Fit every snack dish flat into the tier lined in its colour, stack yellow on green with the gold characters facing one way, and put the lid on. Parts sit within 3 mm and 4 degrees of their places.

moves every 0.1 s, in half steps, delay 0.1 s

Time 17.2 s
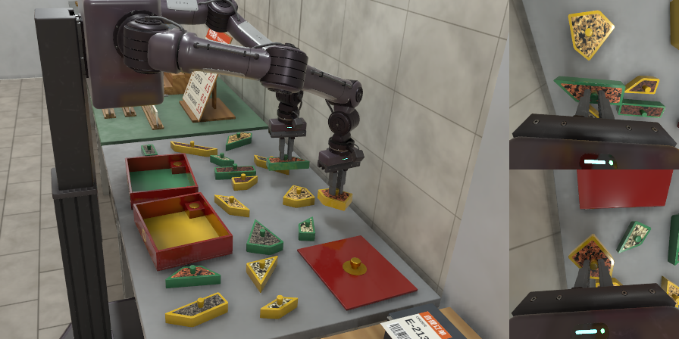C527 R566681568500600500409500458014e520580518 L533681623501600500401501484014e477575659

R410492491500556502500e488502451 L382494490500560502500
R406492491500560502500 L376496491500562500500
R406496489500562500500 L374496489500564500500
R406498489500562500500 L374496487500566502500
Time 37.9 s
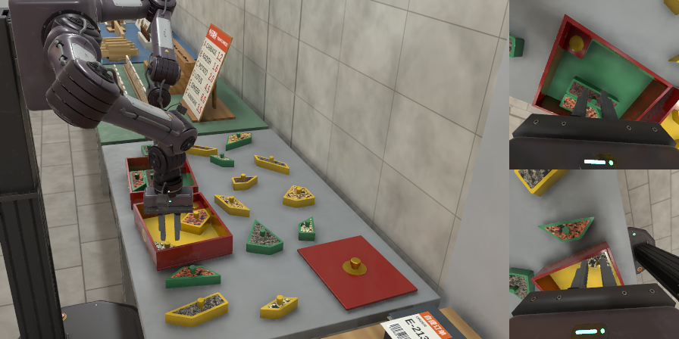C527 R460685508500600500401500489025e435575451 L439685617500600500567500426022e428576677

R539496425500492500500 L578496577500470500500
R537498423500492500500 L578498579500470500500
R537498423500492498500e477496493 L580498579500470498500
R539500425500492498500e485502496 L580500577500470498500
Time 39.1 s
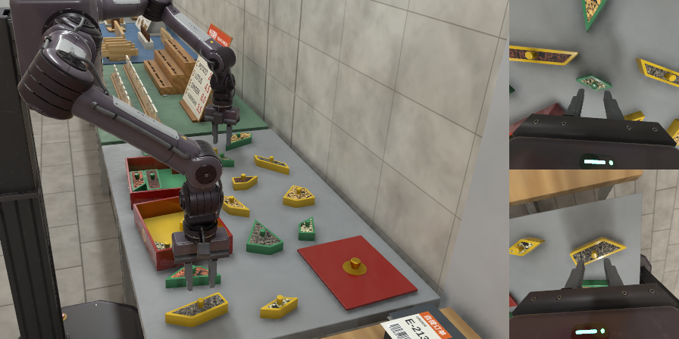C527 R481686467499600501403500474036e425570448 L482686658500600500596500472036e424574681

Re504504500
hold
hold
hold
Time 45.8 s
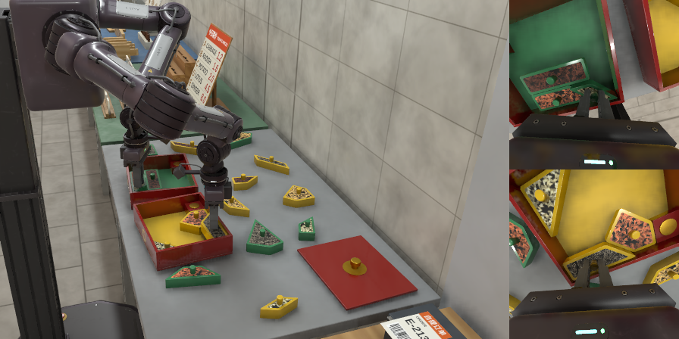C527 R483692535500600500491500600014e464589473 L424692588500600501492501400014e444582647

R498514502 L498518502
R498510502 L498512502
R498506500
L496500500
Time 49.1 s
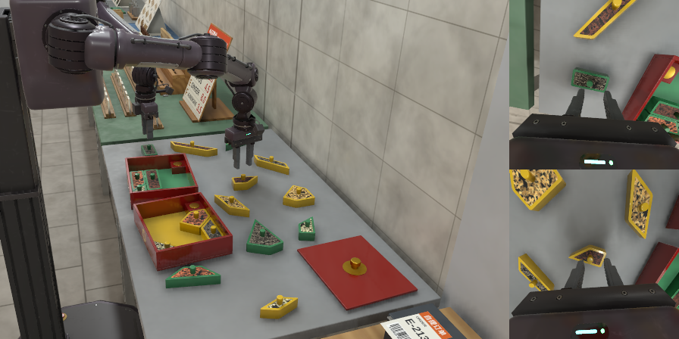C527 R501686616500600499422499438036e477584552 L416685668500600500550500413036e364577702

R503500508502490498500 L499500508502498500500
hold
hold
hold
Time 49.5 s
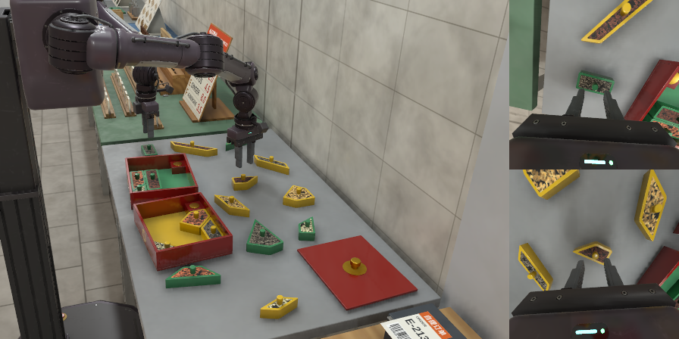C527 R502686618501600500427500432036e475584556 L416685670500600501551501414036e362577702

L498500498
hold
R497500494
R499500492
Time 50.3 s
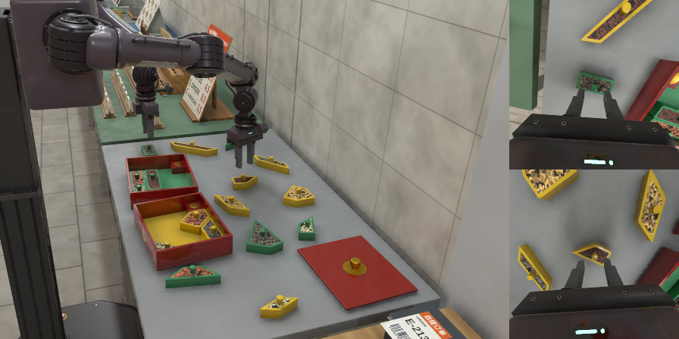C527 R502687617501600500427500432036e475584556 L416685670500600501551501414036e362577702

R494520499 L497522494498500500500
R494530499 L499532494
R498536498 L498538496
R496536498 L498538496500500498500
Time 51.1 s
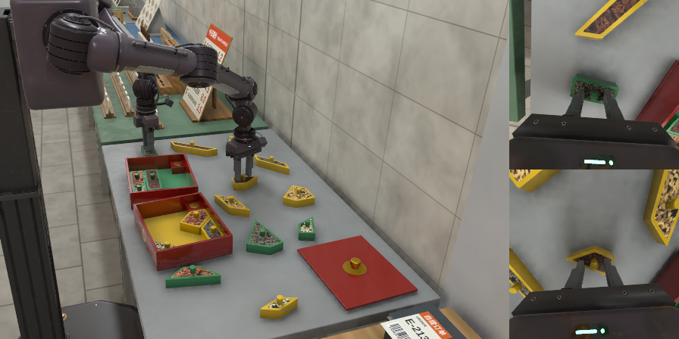C527 R501698618500600500427500432036e471592560 L416698670500600500551500414036e368580702

hold
hold
hold
hold
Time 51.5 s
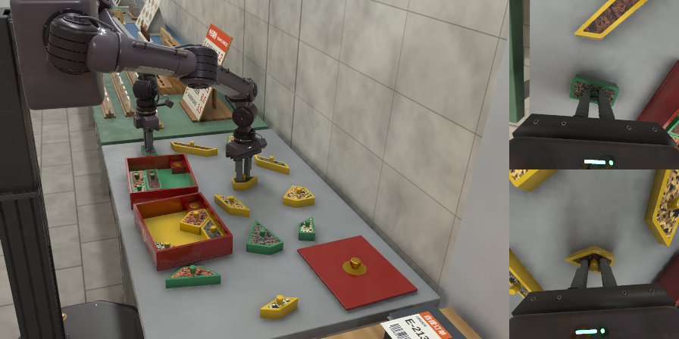C527 R501699618500600500427500432015e471592559 L416698670500600500551500414014e368580702

hold
hold
R498496496 L500496496
R498484496 L500484496
R500468496 L500468498
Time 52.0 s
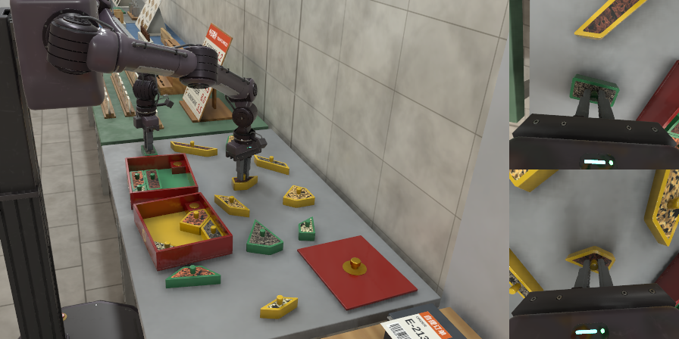C527 R501698618500600500427500432014e471592559 L416698669500600500551500414014e368580702

R498446496 L498446498
R495430495500502500500 L498430496500498500500
R488428485498506502500 L499430492500494500500
R477438473498514502500 L500440484500486502500
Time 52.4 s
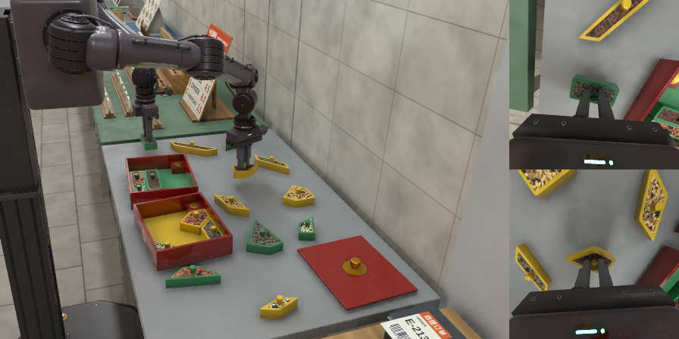C527 R501686617500600500426500433014e475586555 L416685669501600500552499415014e362578702

R456462453500526500500e529478440 L501462472500472502500
R438482433500538500500e529494420 L503484457500458500500
R424492418500546500500e522508415 L504494449500450500500
R419494415500548502500e514514416 L502494445500446500500
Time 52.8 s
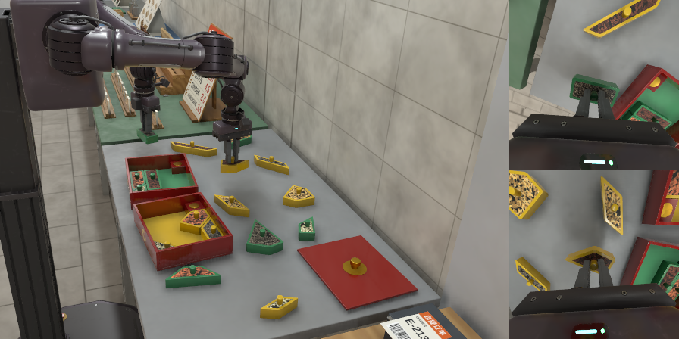C527 R490679606500600500412500452014e481581541 L416679662500600500572499430014e362577702

R417498413500548502500e508514418 L502496445500446500500
R415500413500550500500e506496429 L500498446500446500500
R415498415500550500500e502492433 L502498447500444500500
R417498415500550502500e497496440 L504498445500444500500
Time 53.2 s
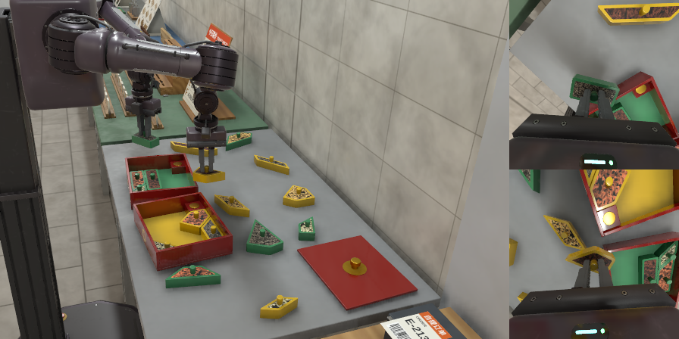C527 R472678587501600500401501488014e484582522 L417678651500600500594500465014e372578703

R417502413498550502500e498490446 L504500445500444502500
R419502413498550502500e494496448 L504500445500446502500
R417502413500550502500e487512443 L502500445500446500500
R420502417500548500500e485520443 L502500447500446500500
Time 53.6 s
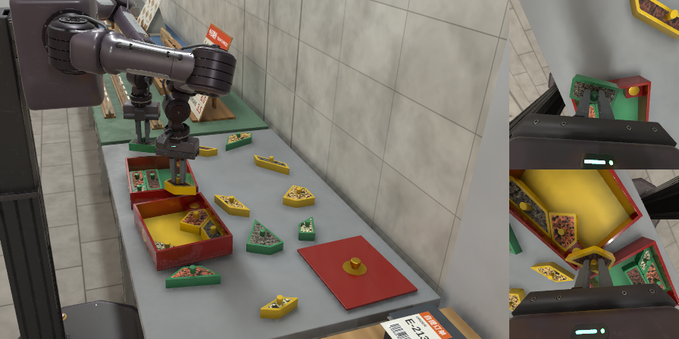C527 R454678569500600500404500526014e483580509 L418679639500600500600500507014e387581701

R429504426500542500500e484518454 L502502453500452500500
R440504439500536502500 L501504462500460500500
R459504459498524502500 L499504474500472500500
R477504479498512500500 L500502486498484500500
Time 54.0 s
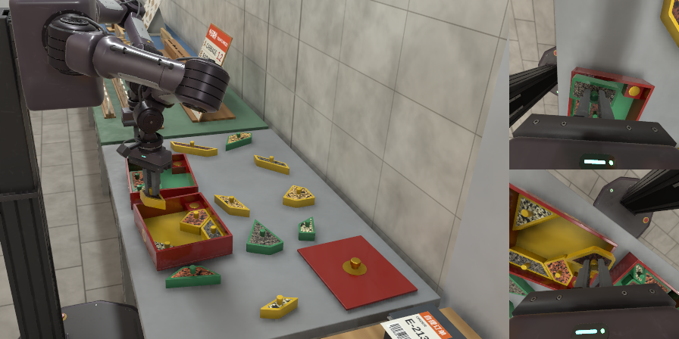C527 R439679554499600500416499554014e479584497 L419679629500600500592500539014e399586697

R489504491 L500502496
R496500498500502500500 L498500500500498498500
hold
hold
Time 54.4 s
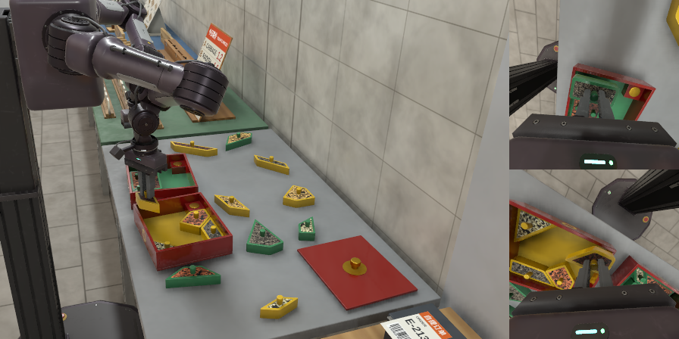C527 R437680552499600500418499557014e479586496 L419680629500600500590500544014e400587696

hold
hold
R500500500 L500498498
R500500502
L500498498
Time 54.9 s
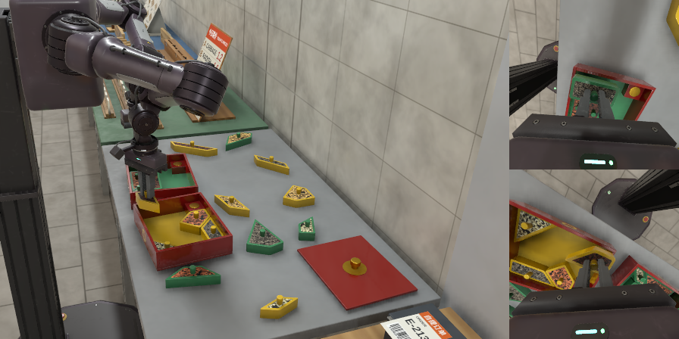C527 R438680552499600500418499557014e479586496 L419680628500600500590500544014e400587696

hold
hold
R500502498500500498500 L498502500
R502506496 L498506500502500502500
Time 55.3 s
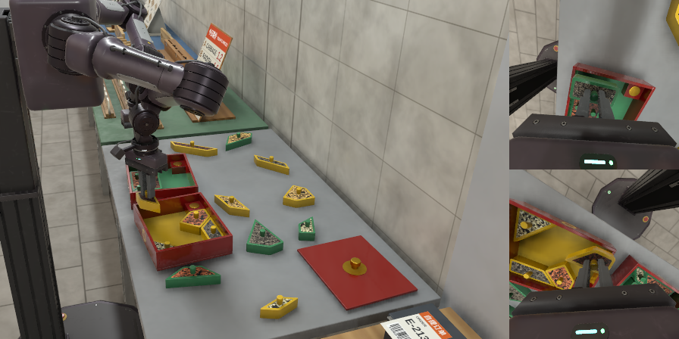C527 R438680552499600500418500557014e479586496 L419680628500600500590500544014e400587696

R502510496 L498510500
R500514498 L498514498
R498516498502500498500 L498518498
R498518498 L498518500
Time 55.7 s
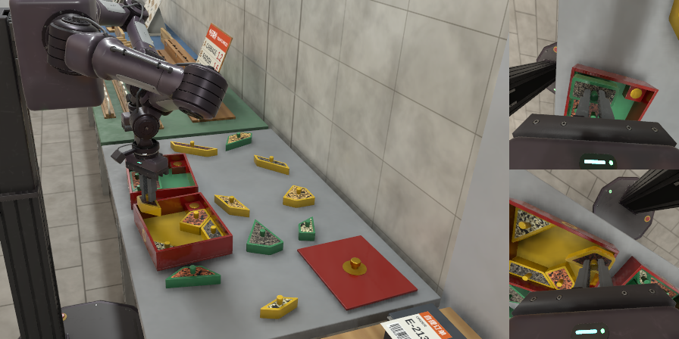C527 R438683552500600500418500557014e478587496 L419683628499600500590500544014e401588695

R498520500500500500500 L498520502
R498520500 L496520502
R498520500 L496520500
R498518500 L498520500
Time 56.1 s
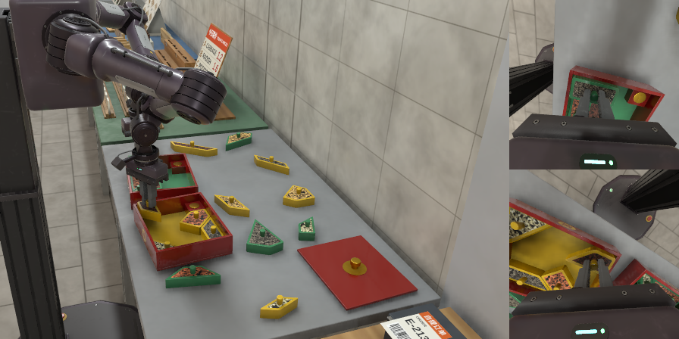C527 R438688552500600500418500557014e478590496 L419688629499600500590500544014e401590695

R498518498 L498520498
R496520498 L498520498
R494522501 L498520498
R496520500e499506510 L496520498
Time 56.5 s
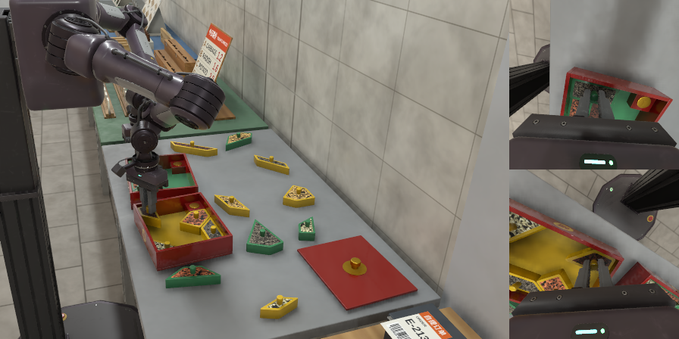C527 R438692552500600500418500557014e477592496 L419692629499600501590500544014e400593694

R498516500 L496516498
R498512500 L498510498
L498506498
hold
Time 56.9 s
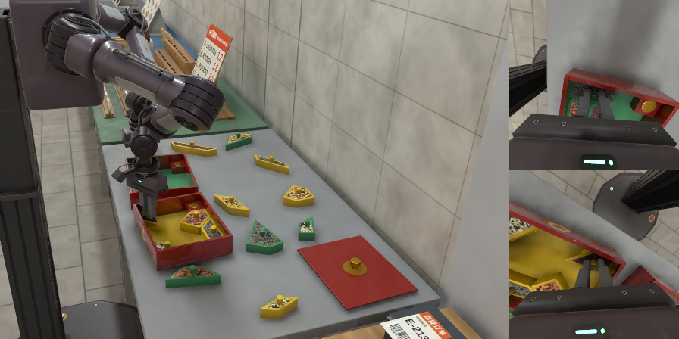C527 R438696552500600500418500557014e477594497 L418696629500600500590500544014e400595693

L498500500
R498500500
R498500500500500500510 L498500500500500500510
R498500500500500500508 L498500500500500500508
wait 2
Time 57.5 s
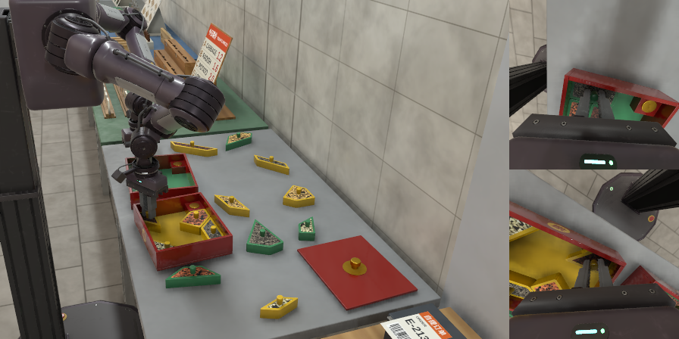C527 R438696552500600500418500557014e477594497 L418696629500600500590500544019e400595694

hold
hold
R498496498 L498496498
R498482498 L500482498
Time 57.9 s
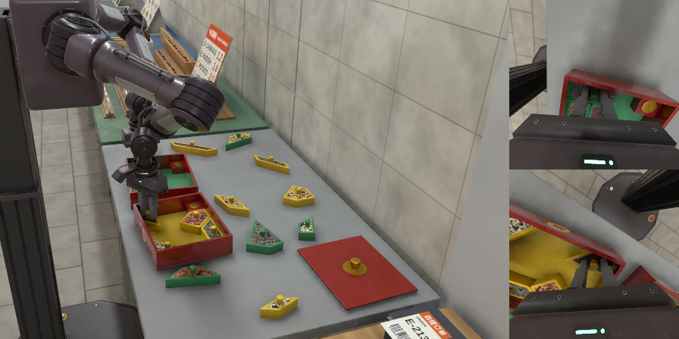C527 R438696552500600500418500557023e477594497 L418696629499600500590500544022e400595694

R500466500 L500466500
R504454502 L500454504
R513450507500498500514 L508450513500500500514
R539466520500496500500 L525464537
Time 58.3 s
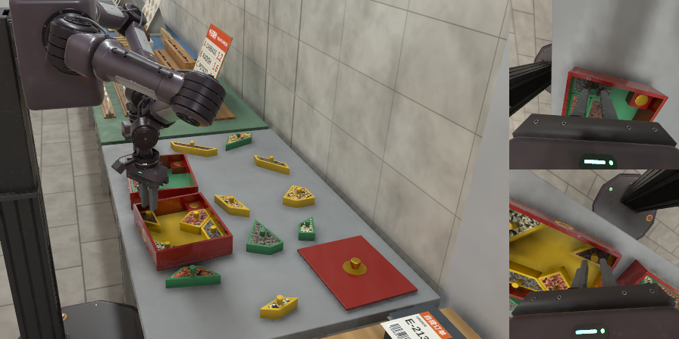C527 R438688553500600500418500557022e477591496 L419688629500600500590500544022e400592695

R567484534500494500500e510470513 L542484561500498500500
R588492546498494500500 L554494582
R601494552498492500500 L562496593500498500500
R603496554500490500500 L566496597
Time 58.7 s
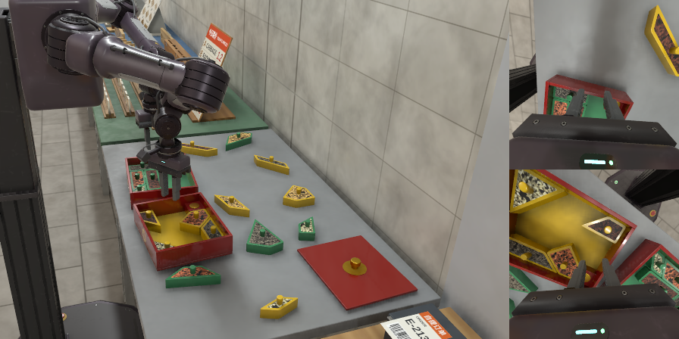C527 R455684561500600500415500553035e479585498 L429684644500600500589500545036e392585699

R603498552500492498500e512484537 L566498599500498500500e491480505
R603500552500492498500e513486545 L564500595e500484502
R601500552502492500500e510492549 L562500593502498498500e510492499
R590502546502492500500e508496547 L554504584502498498500e514496498
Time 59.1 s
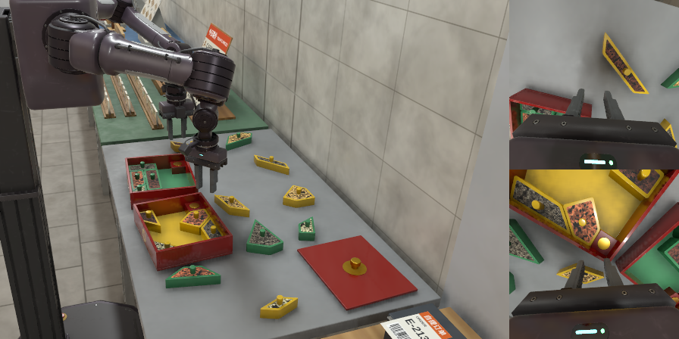C527 R478685573500600499412500547036e482582506 L444685666499600500589501546036e388581700

R575504537500494498500 L547504569
R549506522500496498500 L530504545500498500500
R525504511 L515502522
R508502501 L505500505
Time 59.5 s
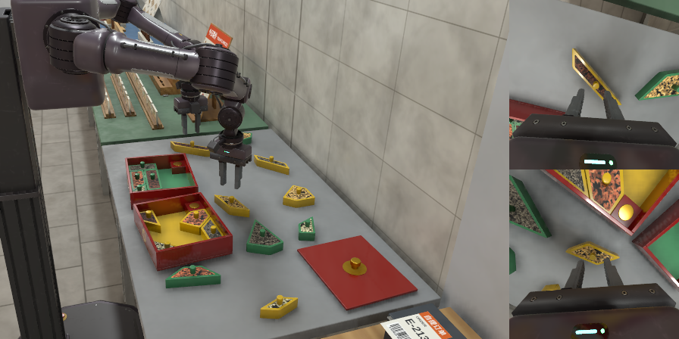C527 R493686580500600499410500543036e483582515 L453686680499600499588501547036e391581700

hold
L498498498
hold
R500500498 L500502498
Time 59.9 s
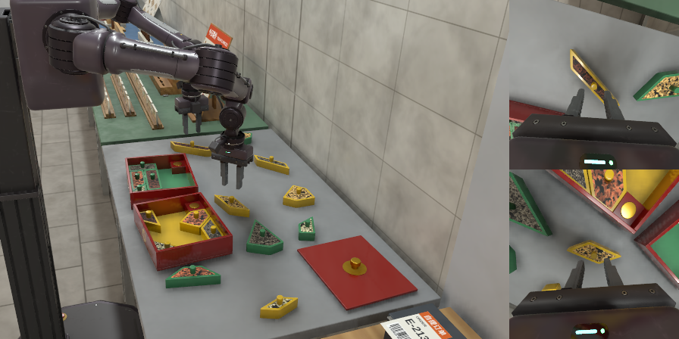C527 R493686581500600500410501544036e483582516 L453686680500600500588500547036e391581700

R500510498 L500510498
R498520498 L498520496502500500500
R498530498 L498530496
R500538498502500502500 L500536496
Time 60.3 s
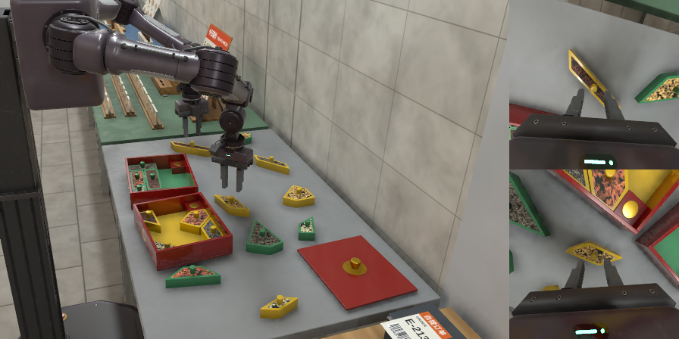C527 R493689581500600500410501544036e483583517 L453690680500600500588500547036e392582699

R500538498 L500536498
R500532498 L498530498
R498522498 L498522498
R498512498500500498464 L498512498500500498464
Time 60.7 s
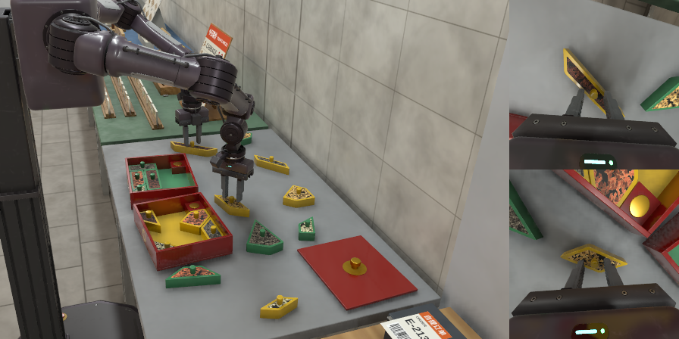C527 R494697581499600500410499544036e483588518 L453697680499600500588500547036e394586698

L498504498
L498500498
hold
R500500496
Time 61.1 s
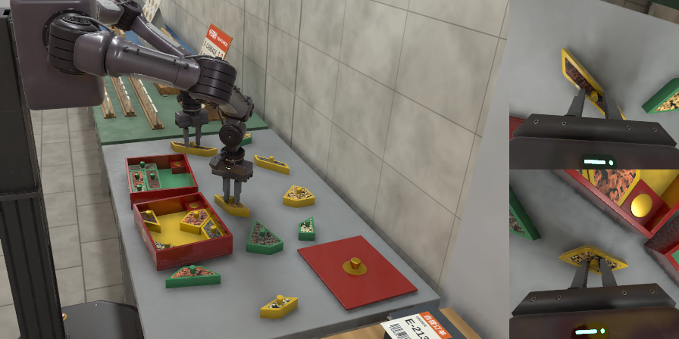C527 R493698581500600500410500544015e482589519 L453699680500600500588500547025e394586698

hold
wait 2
R498498498 L498496498
R498486498 L498484498
R498468498e504480500 L500466498
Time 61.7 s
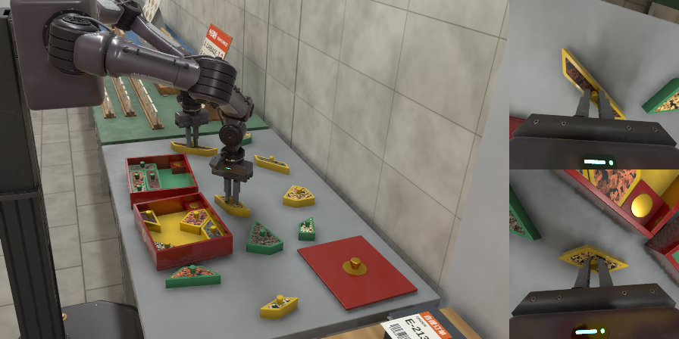C527 R493698581500600500410500544014e482589519 L453698680500600500588500547014e394586698

R500446498e505468493 L500446496
R498430496e505464487 L497430494
R493428491e504462483 L494428485500498500500
R486438484500498502500 L490438469e500478502
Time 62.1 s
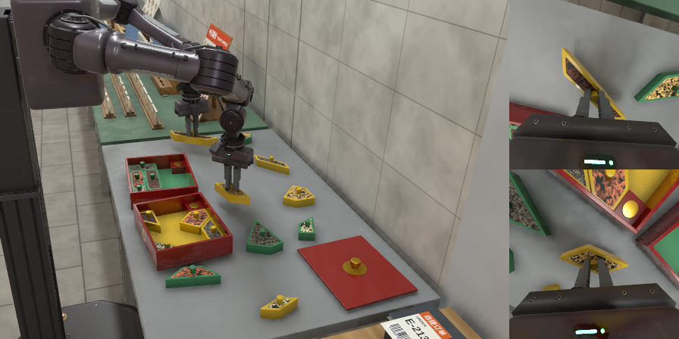C527 R493686581500600500410500544014e483583516 L453686680501600500588499547014e391582700

R476462471500496502500 L485460441500494502500
R469484461500494500500 L480480414500492502500
R464494454500494500500 L474494396500492500500
R462494450500494500500 L471496391500490500500
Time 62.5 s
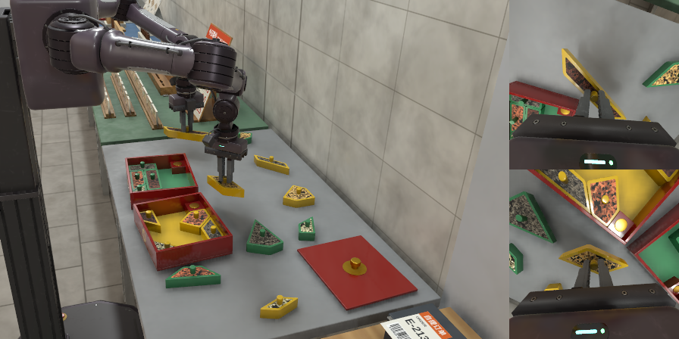C527 R488679574500600500409500541014e483577509 L450679665500600500586500551014e391579700

R460498448500494500500 L469496389500490500500
R458498451500492500500 L471496391500490500500e556516477
R458498451500492500500 L471498391500490500500e567512470
R460500450500494500500 L471500389500490500500e582504458
